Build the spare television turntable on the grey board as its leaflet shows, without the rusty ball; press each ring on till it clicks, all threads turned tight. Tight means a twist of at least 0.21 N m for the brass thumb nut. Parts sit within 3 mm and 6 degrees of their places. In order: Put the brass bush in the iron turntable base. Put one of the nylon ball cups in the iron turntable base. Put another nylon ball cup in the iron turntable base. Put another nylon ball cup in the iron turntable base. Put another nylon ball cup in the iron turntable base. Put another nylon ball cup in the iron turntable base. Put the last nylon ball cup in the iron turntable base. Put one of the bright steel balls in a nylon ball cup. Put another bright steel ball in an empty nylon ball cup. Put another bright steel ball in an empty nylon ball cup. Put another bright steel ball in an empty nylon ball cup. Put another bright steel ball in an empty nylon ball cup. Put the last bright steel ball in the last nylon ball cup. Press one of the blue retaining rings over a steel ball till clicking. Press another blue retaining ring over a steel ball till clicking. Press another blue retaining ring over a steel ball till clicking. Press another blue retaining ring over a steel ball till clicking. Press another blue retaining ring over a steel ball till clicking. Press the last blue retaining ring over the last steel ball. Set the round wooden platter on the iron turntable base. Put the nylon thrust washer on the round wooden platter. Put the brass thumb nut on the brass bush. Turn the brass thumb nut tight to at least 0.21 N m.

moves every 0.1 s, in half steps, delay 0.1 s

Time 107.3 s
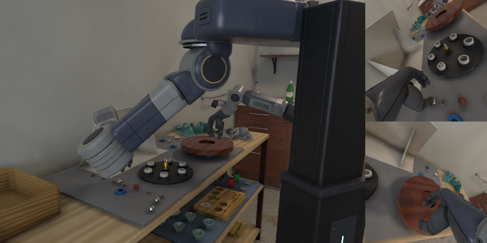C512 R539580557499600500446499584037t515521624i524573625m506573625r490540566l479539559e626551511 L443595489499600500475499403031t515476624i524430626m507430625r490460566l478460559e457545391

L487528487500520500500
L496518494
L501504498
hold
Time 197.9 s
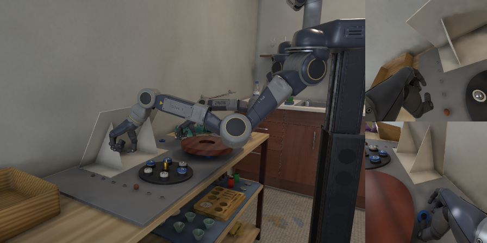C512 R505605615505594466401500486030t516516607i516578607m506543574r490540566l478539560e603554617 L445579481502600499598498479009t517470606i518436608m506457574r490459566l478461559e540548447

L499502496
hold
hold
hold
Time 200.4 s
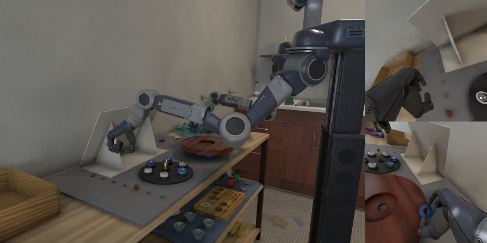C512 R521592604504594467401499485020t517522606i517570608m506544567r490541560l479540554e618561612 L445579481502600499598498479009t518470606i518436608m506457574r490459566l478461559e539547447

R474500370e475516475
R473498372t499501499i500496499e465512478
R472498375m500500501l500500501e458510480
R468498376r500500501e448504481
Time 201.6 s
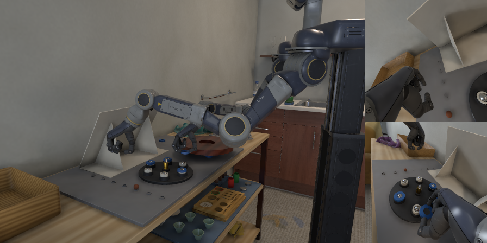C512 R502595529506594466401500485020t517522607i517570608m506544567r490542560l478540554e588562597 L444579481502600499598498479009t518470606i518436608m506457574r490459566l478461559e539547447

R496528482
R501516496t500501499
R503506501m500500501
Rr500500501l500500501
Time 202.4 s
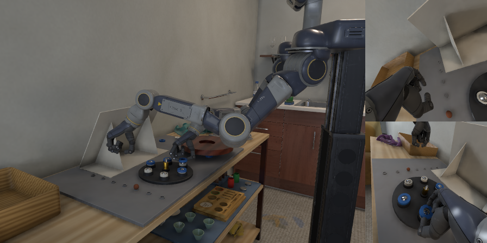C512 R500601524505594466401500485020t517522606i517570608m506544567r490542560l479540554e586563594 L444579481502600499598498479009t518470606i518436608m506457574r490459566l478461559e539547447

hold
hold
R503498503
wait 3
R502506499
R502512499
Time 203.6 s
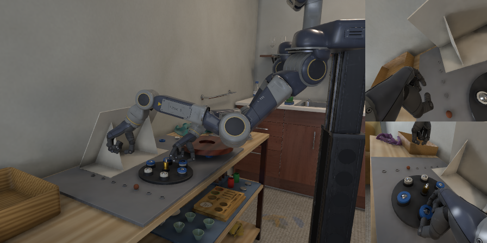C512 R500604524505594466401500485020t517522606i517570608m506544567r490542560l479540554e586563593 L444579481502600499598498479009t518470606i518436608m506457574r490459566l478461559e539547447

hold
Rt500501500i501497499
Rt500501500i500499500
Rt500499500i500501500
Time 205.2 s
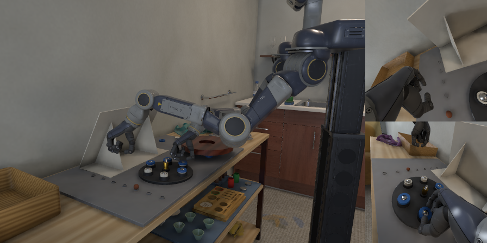C512 R500601524505594466401500485016t517525606i517568608m506543574r491540566l478539559e586563594 L444579481502600499598498479009t518470606i518436608m506457574r490459566l478461559e539547447

R503502501t501502500
R503502501t501504500
R503502501t500505500i500499500
R503504501
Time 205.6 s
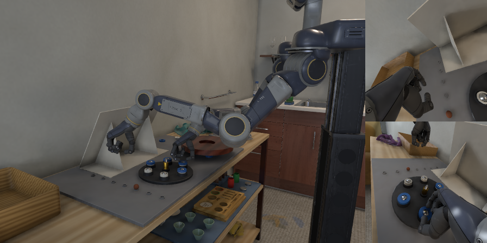C512 R500602524505594466401500485012t518527607i518563608m506543574r491540566l478539559e586563594 L444579481502600499598498479009t518470606i518436608m506457574r490459566l478461559e539547447

R502512499t500500499i501498499
R502518499t500503498i501495497m500500498r500500498l501501499
R503522501t500500499i500499500m499500500r499500500l501500500
R504528501t500504500i500497500m500500499r500500499l500500499
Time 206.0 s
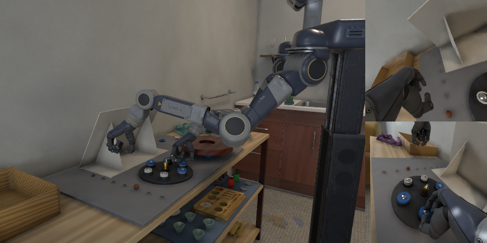C512 R500603524504594466401499485007t518530604i519560606m506543573r490540565l479539559e586563593 L444579481502600499598498479009t518470606i518436608m506457574r490459566l478461559e539547447

R504526501t500506499i501495499m500500497r500500497l500500497
Rt500505500
Ri500498500m500500497r500500497
Rt498498503i499501503m500500497r500500497l501501498
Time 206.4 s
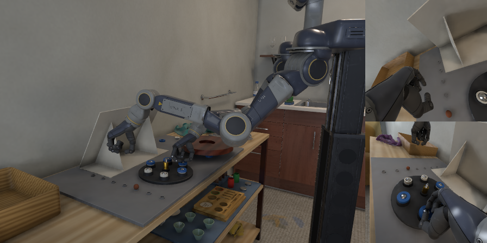C512 R500604524504594465401498485002t520534602i519558604m506543570r490540562l479539556e587563593 L445579481502600499598498479009t518470606i518436608m506457574r490459566l478461559e539547447

R504520501t498497503m500500498r500500498
R504510501t500499501i500500501m500500501r500500501l500500501
R504494501t500499500i500501500m500500502
R505468503t500499500i500502500e489488510
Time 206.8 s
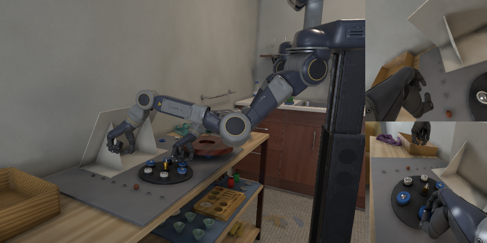C512 R500604524505594466401500485003t519533603i519558605m506543569r490540562l479540556e586563593 L444580481502600499598498479009t518470606i518436608m506457574r490459566l478461559e539547447

R504442513504500501500t500499500i500502500m500500501r500500501
R503436554515504501500t499496502i499505502m500500503r500500502l500500502
R502444592524506503500t498493503i498507503m500500503
R500464616530506503500i498507502m500500503r500500502e510482543
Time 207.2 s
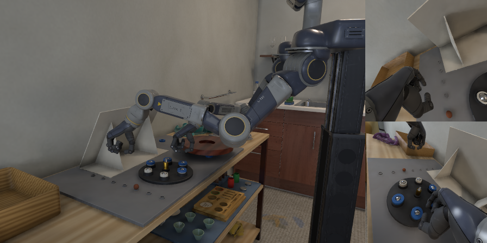C512 R500592535503597476401500488010t518529605i518564606m506543572r490540564l478539558e586560599 L444579481502600499598498480009t518470606i518436608m506457574r490459566l478461559e539547447

R500486624533506504500t499495502i499506501r500500502l500500502e514482544
R500496628535506503500t499497501e518484543
R499498626534508502500t499496500i499504500m500500501e519484538
R498498625534508502500t499497500e516482535
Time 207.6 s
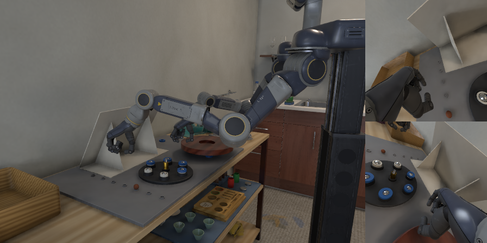C512 R500590560500600497400500492017t517524606i517570607m506543574r490540565l478539559e589558606 L444579481502600499598498479009t518470606i518436608m506457574r490459566l478461559e539547447

R500500624534506502500t499496500i499504500e517482532
R497500625534506500500i500503500e514482531
R492500625532508500500t500496500i500504500e509480529
R488500624532508500500i500502500e505478528
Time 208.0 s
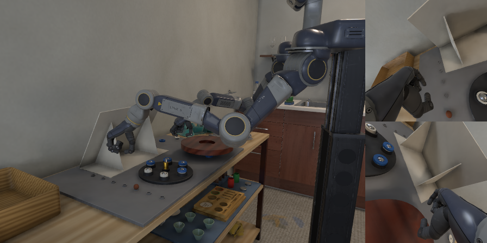C512 R498590592500597525400501498025t516519606i517575607m506543574r490540566l478539559e594553615 L444579481502600499598498479009t518470606i518436608m506457574r490459566l478461559e539547447

R481500622532506500500t500497501i500503500e497476524
R472500621529506499500e488472521
R460500616525504500500t499498501i499502500e476468516
R442500605519502500500t500499500e456462508
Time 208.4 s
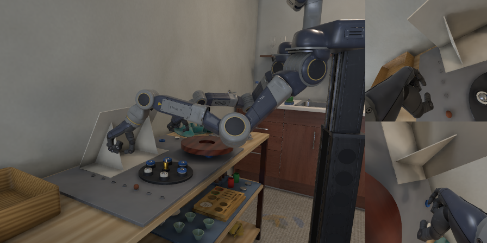C512 R493590616503590543400502503029t516517607i516578607m506543574r490540566l478539559e593549619 L444579481502600499598498479009t518470606i518436608m506457574r490459566l478461559e539547447

R425502592513502502500e437458495
R418516571507502502500e426460480
R422532551
R443546531
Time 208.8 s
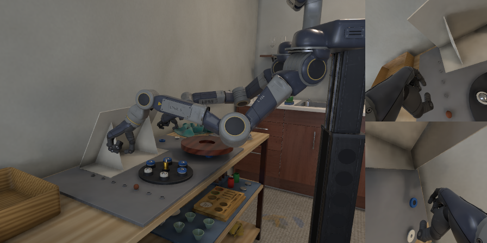C512 R475594637504586550400502504030t516516607i516578608m506543574r490540566l478539559e577539616 L444579481502600499598498479009t518470606i518436608m506457574r490459566l478461559e539547447

R465556516
R485554507
R496544499
R501526497
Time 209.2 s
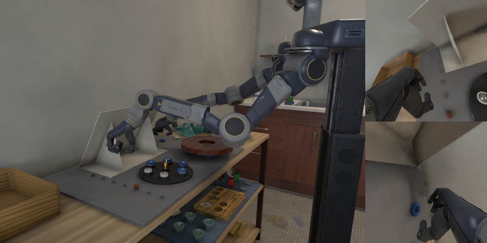C512 R470604640504586550400502504030t516516607i516578608m506543574r490540566l478539559e570538610 L444579481502600499598498479009t518470606i518436608m506457574r490459566l478461559e539547447

hold
hold
hold
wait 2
R503498495
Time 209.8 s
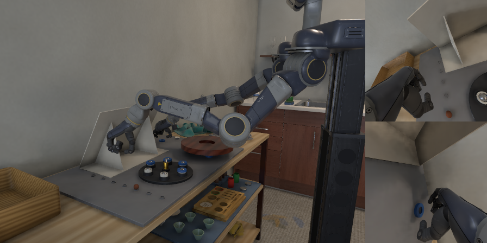C512 R470606640503586550400501504030t516516607i516578608m506543574r490540566l478539559e569539608 L444579481502600499598498479009t518470606i518436608m506457574r490459566l478461559e539547447

hold
hold
hold
R503512497501498502500
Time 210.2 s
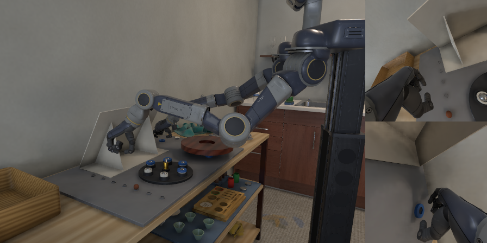C512 R469606639503586550400501504030t516516607i516578608m506543574r490540566l478539559e569539608 L444579481502600499598498479009t518470606i518436608m506457574r490459566l478461559e539547447

R503524497t500503499i500496500
R503524497t500505499i500495500
R502514499i501495500
R504506499t501504500i501495500
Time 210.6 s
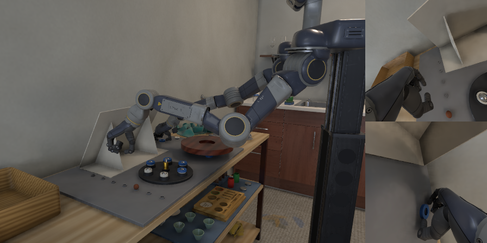C512 R469611639502586550400500503025t516519606i516574608m506543574r490540566l478539559e568540606 L444579481502600499598498479009t518470606i518436608m506457574r490459566l478461559e539547447

R504502499i501495500
hold
Rt499498500i500499500
Rt499500499i500498499m500500498r500500499l501500499
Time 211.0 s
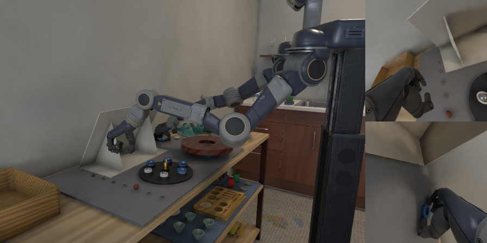C512 R469611639501586551400500503021t517521606i517571608m506543574r490540566l478539559e568540605 L444579481502600499598498479009t518470606i518436608m506457574r490459566l478461559e539547447

Rm500500497r500500497l501500497
R508496499t500502499i500496499m500500497
R508472498t501502500m500500497r500500497l500500498
R508438498i500497500m500500497r500500497l500500498
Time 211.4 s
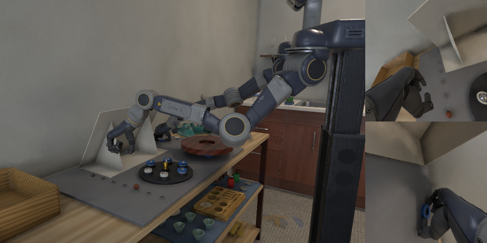C512 R469611639502586550400500503020t516522606i517570607m506543571r491540563l479540557e568540605 L444579481502600499598498479009t518470606i518436608m506457574r490459566l478461559e539547447

R516404491i500498500m500500497r499501498e533484548
R532388483l500501499e543484555
R558406466t499501499e556500549
R579434451r500501500e565516538
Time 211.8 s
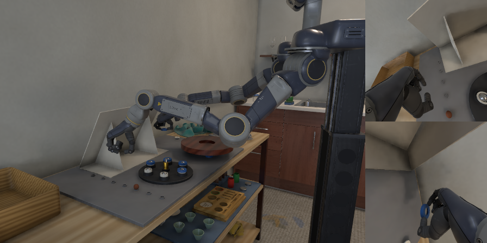C512 R476589635501586551400499503020t517522606i517570607m506543568r490541560l478540555e580539618 L444579481502600499598498479009t518470606i518436608m506457574r490459566l478461559e539547447

R581466427499496498500e559528521
R572488405499490498500i501497499e547532504
R547500386499484498500t500502500m500501499r500501499l500500499e520526491
R520500374499480498500e492518482
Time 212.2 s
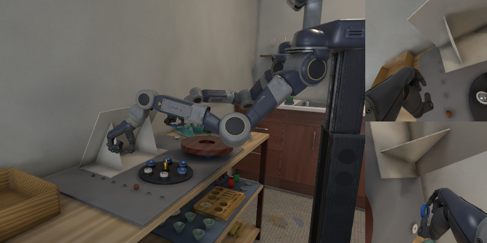C512 R490584619498586551400499498020t516522606i517570607m506543568r490541560l478541555e590544621 L444579481502600499598498479009t518470606i518436608m506457574r490459566l478461559e539547447

R499502368499476498500i500497499e469510474
R487500370499474498500t500501499e457502470
R481500371499474498500i500498500e449496466
R476500373500474500500e443490462
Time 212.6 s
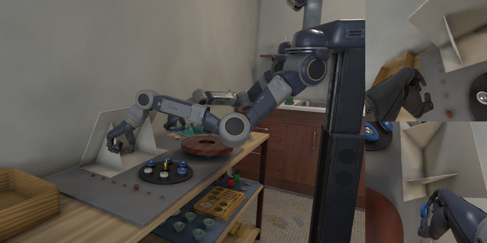C512 R488584591490586549402500479020t516522607i517570607m506544567r490542560l478541554e585547616 L444579481502600499598498479009t518470606i518436608m506457574r490459566l478461559e539547447

R472500375498472501500m500500501r500499501e440488457
R468498376498472501500l501500501e440486452
R467498378500472500500e440482446
R466498376500472500500e442480439
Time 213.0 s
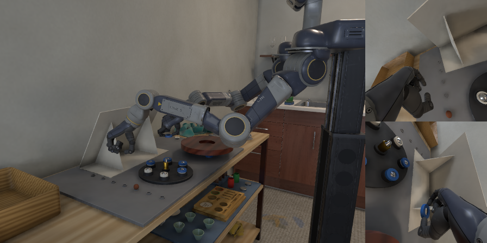C512 R480584560479587546410501457020t516522606i517570608m506544568r490541561l479540555e569543604 L444579481502600499598498479009t518470606i518436608m506457574r490459566l478461559e539547447

R467498378498472501500e445480436
R469498378498472501500i500497499e448478431
R467500380498474501500t500502499i500495498l500500499e452476425
R468502382498474501500t500503499m500500499r500501499e459474419
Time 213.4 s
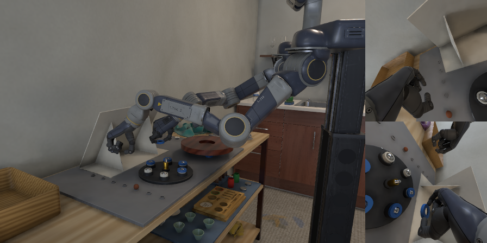C512 R472585533471587540420501440020t516522606i517570608m506544568r490541561l479540555e558538588 L444579481502600499598498479009t518470606i518436608m506457574r490459566l478461559e539547447

R470514390499474503500i501496499e469480418
R474528401499476503500e479488416
R480544426498482501500e489496426
R486552452498488501500
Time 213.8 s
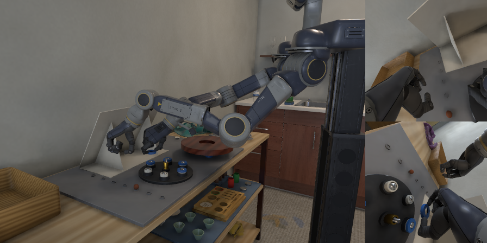C512 R466589512465587535431501428020t516522607i517570608m506544567r490542560l479540554e553535574 L444579480502600499598498480009t518470606i518436608m506457574r490459566l478461559e539547447

R494550477499494503500
R499542492
R501528502t500502499r500500499
R503512503i500497499
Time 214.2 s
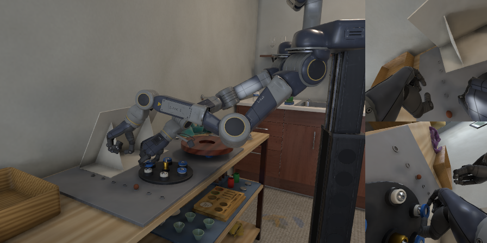C512 R464600507463587533433500425020t516522607i517570608m506544567r490542560l479540554e554537563 L444579481502600499598498479009t518470606i518436608m506457574r490459566l478461559e539547447

R503502503r500499500
R503498501500498500500m500500501r500500501
Rl500500501
hold
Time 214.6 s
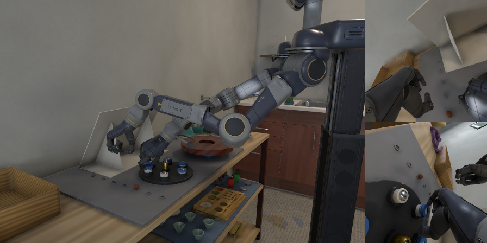C512 R464600506463587533434500425020t516523607i517570608m506544567r490541560l479540554e554537563 L444579481502600499598498479009t518470606i518436608m506457574r490459566l478461559e539547447

R503498503
hold
hold
R504498507
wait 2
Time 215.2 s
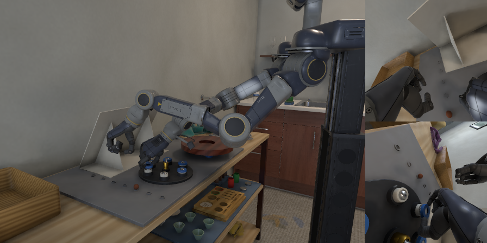C512 R464600507463587533434500425020t516523607i517570608m506544568r490542560l478540555e554537564 L444579481502600499598498479009t518470606i518436608m506457574r490459566l478461559e539547447

hold
R504506499
R504512499
R504514501
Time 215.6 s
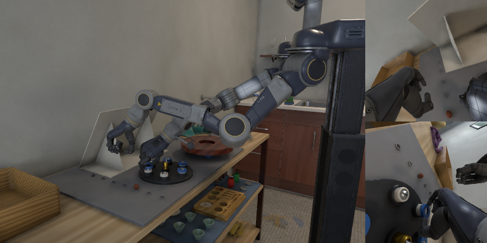C512 R464601507463587533434500425020t516523607i517570608m506544568r490542560l478540555e554537564 L444579481502600499598498479009t518470606i518436608m506457574r490459566l478461559e539547447

R503512503
R503508503
hold
hold
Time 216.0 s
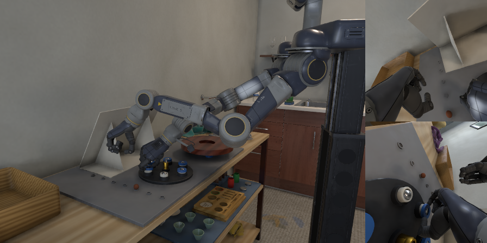C512 R464603507463587533434500425020t516523607i517570607m506544568r490542560l478540555e554538563 L444579481502600499598498479009t518470606i518436608m506457574r490459566l478461559e539547447

R503498501
hold
hold
hold
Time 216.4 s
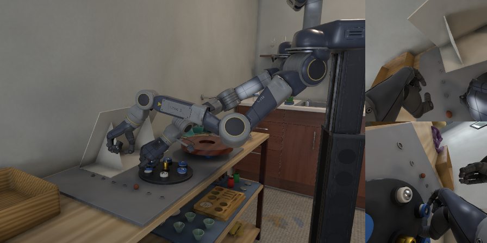C512 R464603507463587533434500425020t516523607i517570607m506544568r490542560l478540555e554538562 L444579481502600499598498479009t518470606i518436608m506457574r490459566l478461559e539547447

hold
R503498501
hold
hold
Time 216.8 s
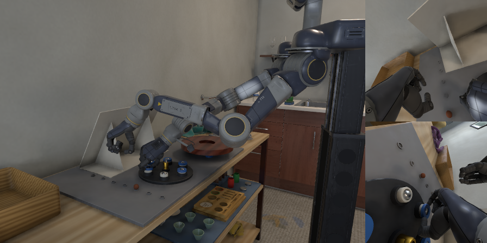C512 R464603507463587533434500425020t516523607i517570607m506544568r490542560l478540555e554538562 L444579481502600499598498479009t518470606i518436608m506457574r490459566l478461559e539547447

hold
Rt500501499
Ri500499500
Rt500499500i500501500
Rt500498500i500502500
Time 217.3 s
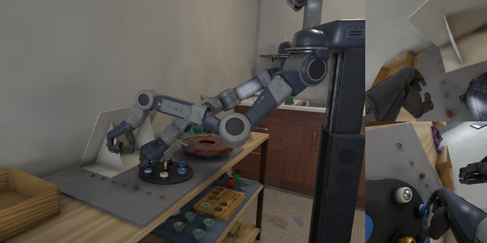C512 R464603507463587533434500425020t516522606i517571607m506544568r490542560l478540555e554538562 L444579481502600499598498479009t518470606i518436608m506457574r490459566l478461559e539547447

Rt500496500i500503500
hold
Rm500500502r500500501l500500501
Ri500501500m500499504r500500502l500499502
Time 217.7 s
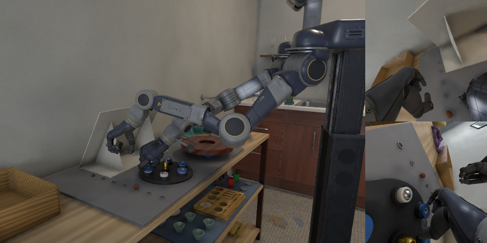C512 R464603507463587533434500425026t516519607i517574607m506544568r490542560l478540555e554538562 L444579481502600499598498479009t518470606i518436608m506457574r490459566l478461559e539547447

R505496503t500501500m500499504l501499503
R503486503m500500504r500500502l501499503
R503478503t500504500i500496500m500500503r500499504l501499503
R503480503t501512500i501489501l500500502
